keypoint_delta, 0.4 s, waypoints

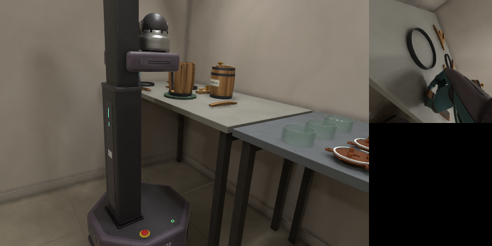R -325 256 1677, 30 90 -32, 78 -4 62, 9, tips 15 28 124, 15 62 125, 7 43 65, -9 41 58, -21 40 53. Base. Camera 1073, 2 29 96, 100 -6 0

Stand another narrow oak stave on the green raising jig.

R507452494498504514483506502t501512497i502490497m500501498r499501499l500501498 B500500500
